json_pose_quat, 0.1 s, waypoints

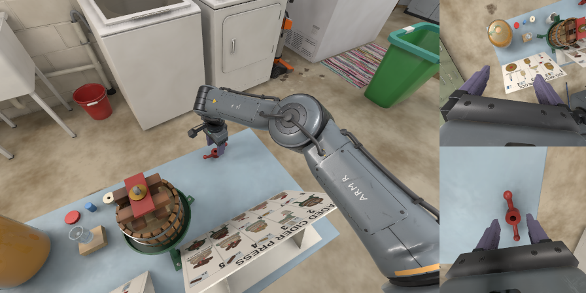R 661 -254 54, -1 0 -100, 99 17 0, 56. L 434 442 563, 18 -11 -98, -48 -88 1, 94. Base. Head -29 53. Camera 225 -35 706, 53 -29 -80, -48 -88 0
{"right": {"position": [0.661, -0.254, 0.054], "rotation": [0.003, -0.646, -0.764, 0.000], "gripper": 0.056}, "left": {"position": [0.434, 0.442, 0.563], "rotation": [0.033, 0.964, -0.243, 0.103], "gripper": 0.094}, "base": [0.000, 0.000, 0.000], "head": [-0.499, 0.925]}

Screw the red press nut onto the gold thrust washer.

{"right": {"position": [0.662, -0.254, 0.018], "rotation": [0.002, -0.646, -0.764, -0.001]}, "head": [-0.497, 0.925]}
